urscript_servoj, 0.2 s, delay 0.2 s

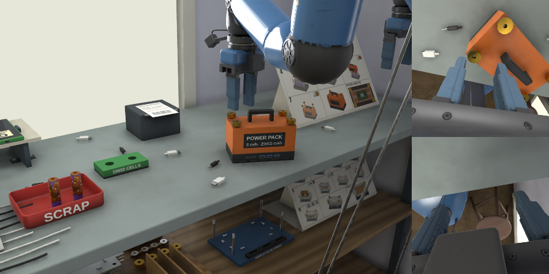R joints 40 2 113 0 -115 -40, 351 -443 189, 0 0 -100, 0 -100 0, 94. L joints -22 2 105 0 -107 -155, 421 82 147, 0 0 -100, 6 -100 0, 40. Torso joints 830. Base. Camera -272 706 417, 75 -56 -36, -60 -80 0
servoj([0.6976, 0.0346, 1.9676, -0.0005, -2.0016, -0.6985]) # right
rq_move(0) # right
servoj([-0.3776, 0.0404, 1.8256, -0.0042, -1.8662, -2.7030]) # left
rq_move(148) # left
set_torso([0.830])
set_base([0.000, 0.000, 0.0000])

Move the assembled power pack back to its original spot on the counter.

servoj([-0.4861, 0.0985, 1.8166, -0.0021, -1.9172, -1.8653]) # left
set_base([0.000, 0.000, -0.0001])
